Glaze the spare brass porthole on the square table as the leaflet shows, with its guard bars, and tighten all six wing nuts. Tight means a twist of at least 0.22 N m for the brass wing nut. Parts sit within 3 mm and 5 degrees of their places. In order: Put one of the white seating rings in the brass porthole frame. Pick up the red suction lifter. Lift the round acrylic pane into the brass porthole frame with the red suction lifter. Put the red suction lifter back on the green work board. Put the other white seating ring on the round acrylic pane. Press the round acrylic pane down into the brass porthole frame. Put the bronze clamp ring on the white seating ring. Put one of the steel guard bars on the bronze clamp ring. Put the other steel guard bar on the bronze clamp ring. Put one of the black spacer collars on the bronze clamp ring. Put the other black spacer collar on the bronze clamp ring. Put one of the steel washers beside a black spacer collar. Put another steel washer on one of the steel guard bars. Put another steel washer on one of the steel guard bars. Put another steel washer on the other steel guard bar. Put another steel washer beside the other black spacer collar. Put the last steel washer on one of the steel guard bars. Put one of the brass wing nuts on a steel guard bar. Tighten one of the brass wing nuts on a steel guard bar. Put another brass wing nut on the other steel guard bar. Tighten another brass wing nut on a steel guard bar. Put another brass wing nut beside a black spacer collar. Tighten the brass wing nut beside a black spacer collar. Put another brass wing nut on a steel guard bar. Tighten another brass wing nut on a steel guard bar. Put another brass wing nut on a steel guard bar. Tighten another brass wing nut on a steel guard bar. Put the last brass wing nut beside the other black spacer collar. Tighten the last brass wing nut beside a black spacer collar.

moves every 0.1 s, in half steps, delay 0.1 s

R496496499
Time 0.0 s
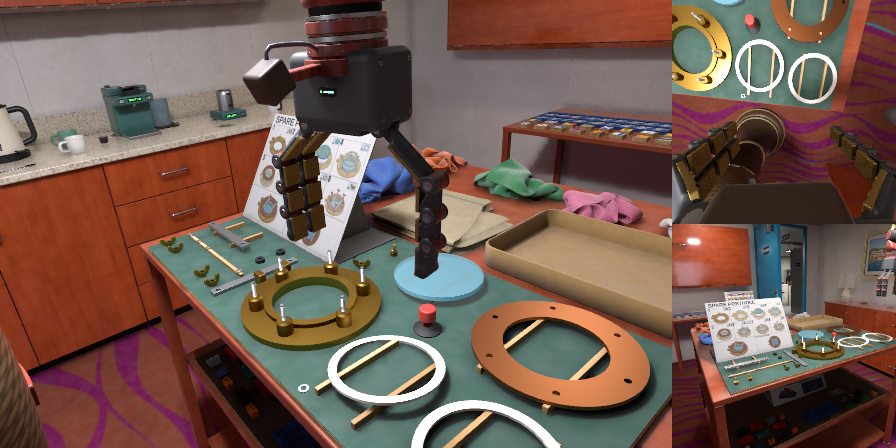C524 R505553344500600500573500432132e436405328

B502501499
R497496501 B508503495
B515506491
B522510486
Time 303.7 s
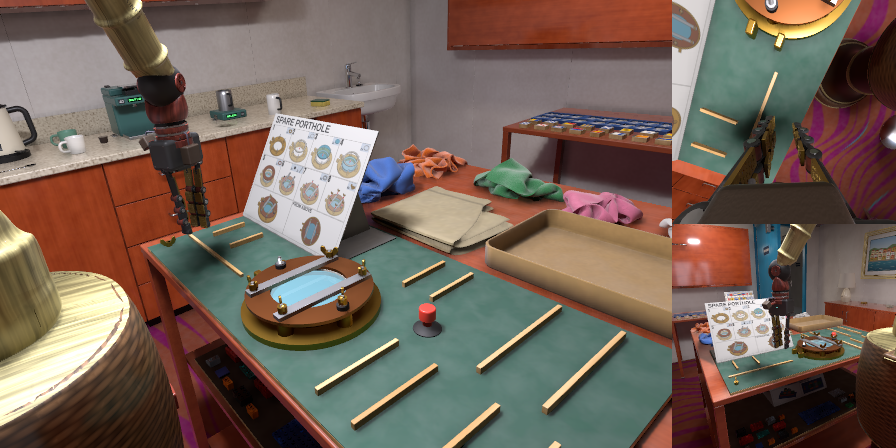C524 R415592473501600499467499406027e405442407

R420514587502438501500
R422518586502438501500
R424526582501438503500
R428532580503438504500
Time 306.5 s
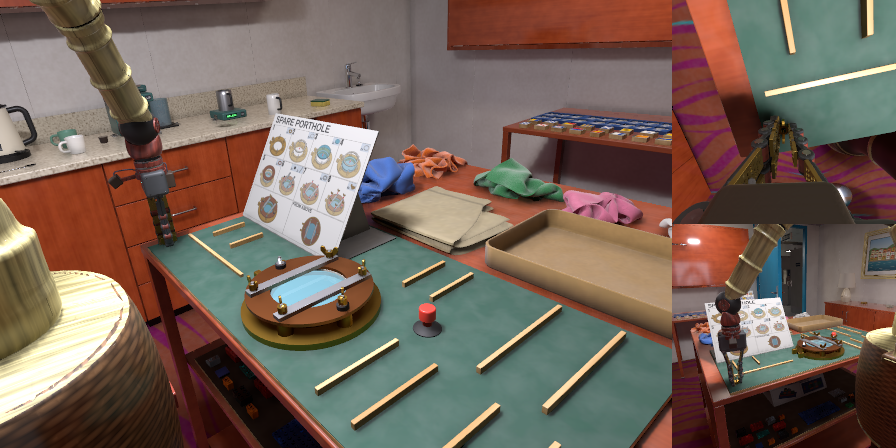C524 R387615506500600500549500413013e392466435

R539444468500486500500
R557438455500480500500
R574442443498476499500
R584450437498474499500
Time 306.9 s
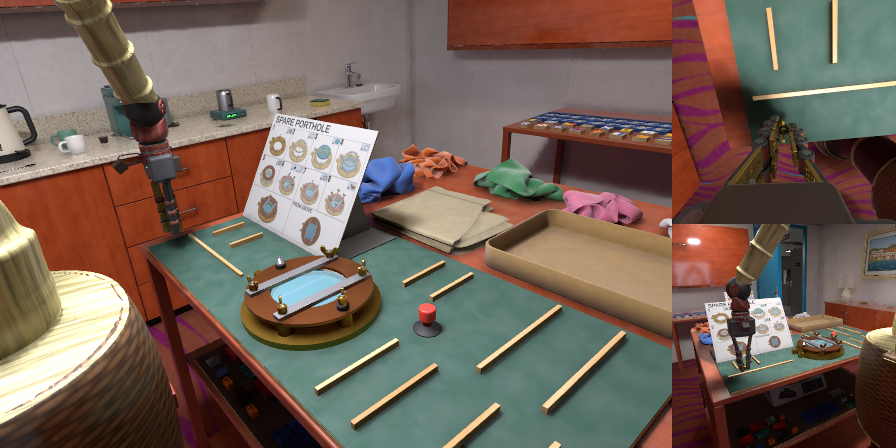C524 R396604499499600501559501419013e396458428

R590460434498474499500
R594470431496472498500
R595476429496472498500
R596480428498474499500
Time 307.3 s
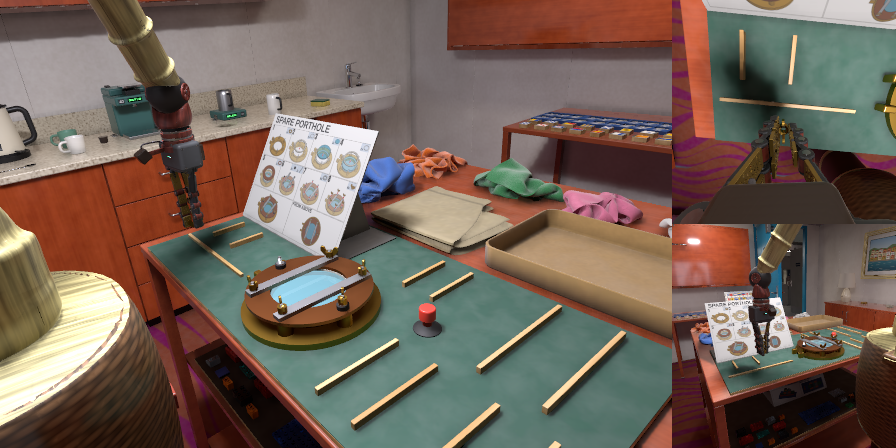C524 R418596483499600501576501435013e408447415

R596484426499474497500
R596488426499474497500
R597490429499472497500
R597494429496472498500
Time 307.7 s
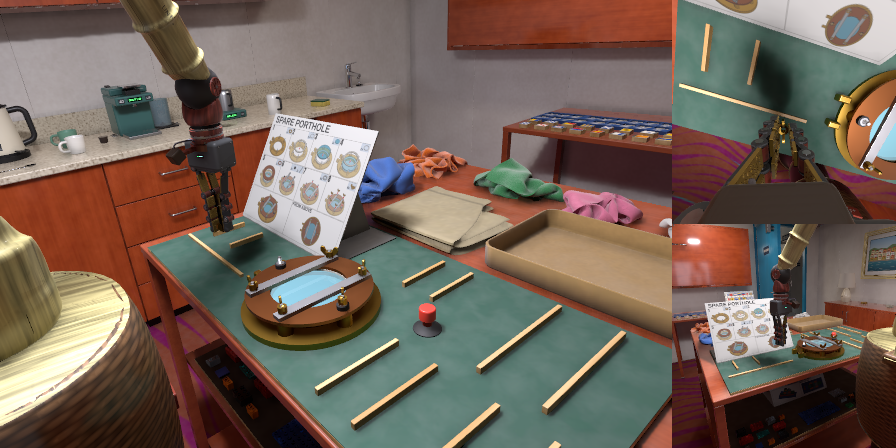C524 R439594467499600501587502451013e417442405

R596500428496474498500
R592506430499476497500
R585510436499476497500
R567514449499480497500
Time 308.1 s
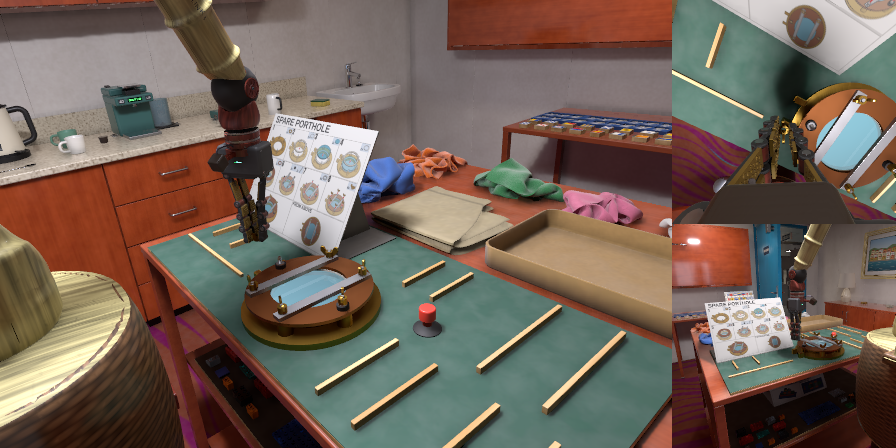C524 R459595453499600501595502468013e427442399

R548516464499486497500
R526514480
R509510491
R502506496
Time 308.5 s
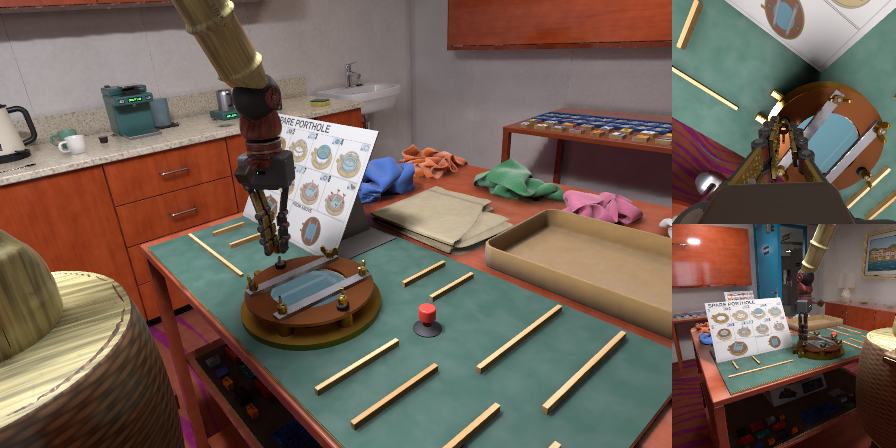C524 R465599448499600500597501474013e431444398

hold
R499498497500500500500
hold
hold
R501496498
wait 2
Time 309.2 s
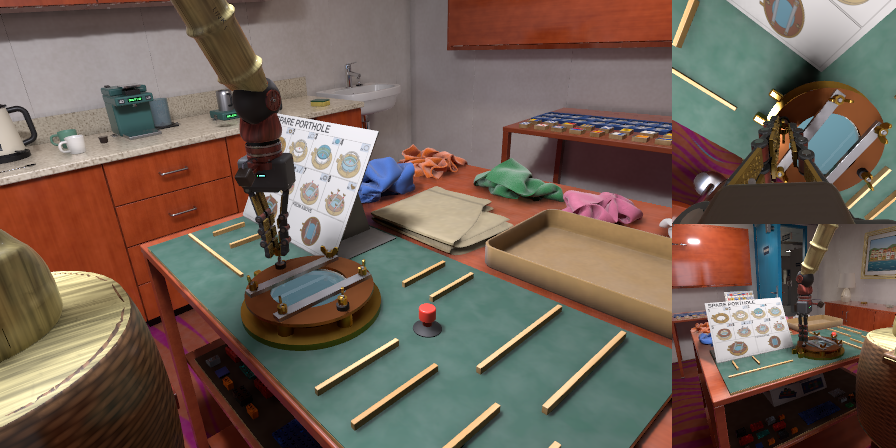C524 R466599448500600500597500474013e431444399

R499498497
R499500497
R499502497
R499504497
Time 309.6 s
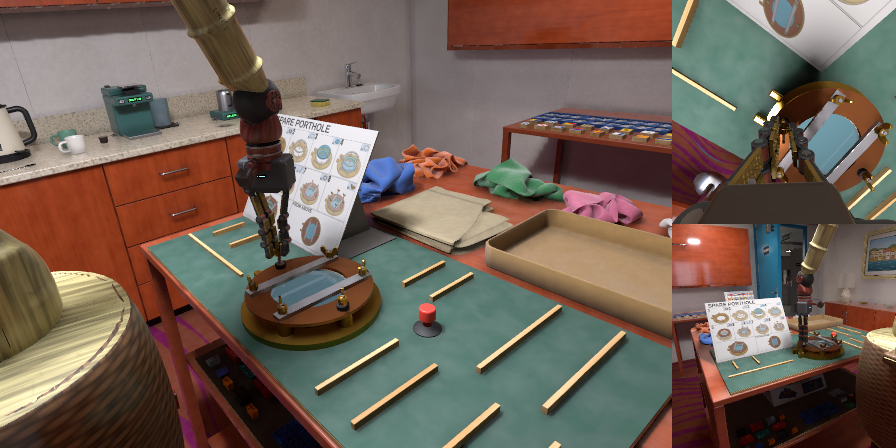C524 R466600448500600500597500474013e431444399

R499508497
R499508497
R499508497
R499506497
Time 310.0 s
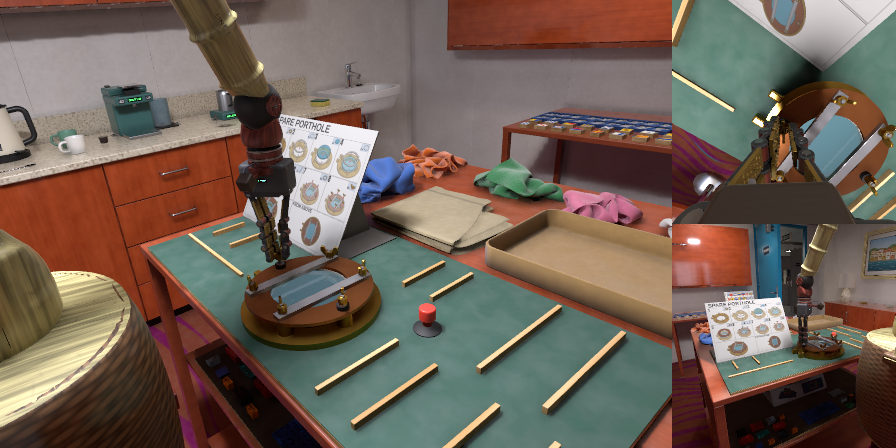C524 R465602448500600500597500474013e432446400

R500504496
hold
hold
R499498497500546500500
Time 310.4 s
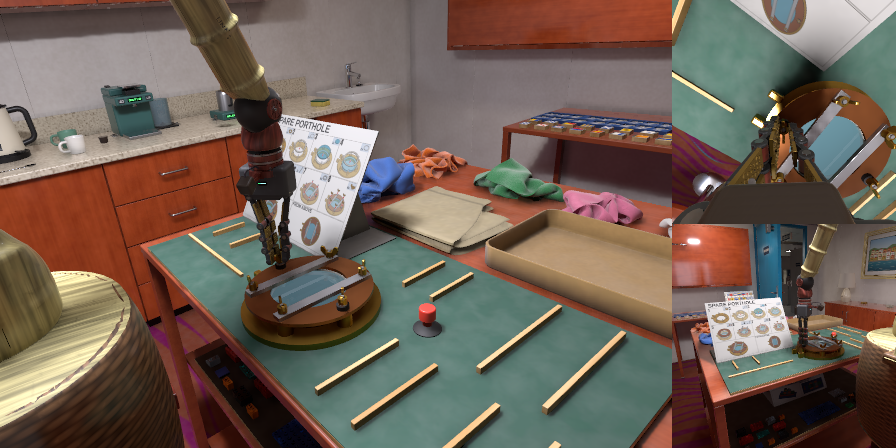C524 R465603448500600500597500474013e432446401

R499498497500594500500
R499498497500612500500
R499498497500612500500
R499498497500612500500
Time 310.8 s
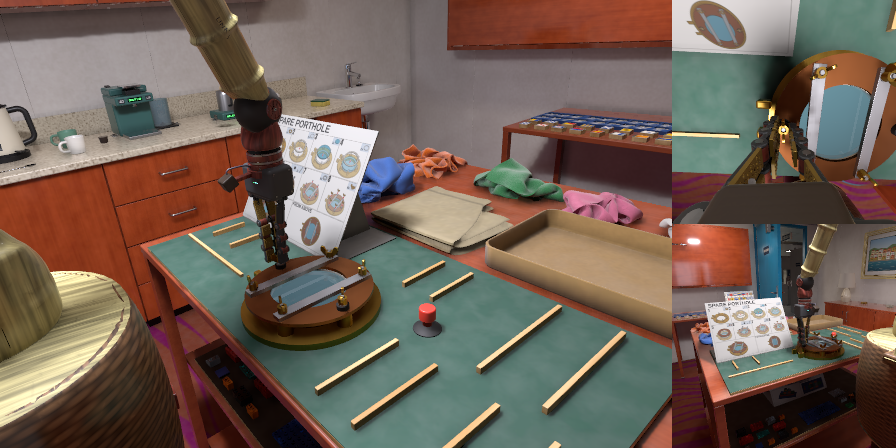C524 R465603448500600500552500415013e432446401

R499498497500614500500
R499498497500614500500
R498498499500612500500
R498498499500612500500
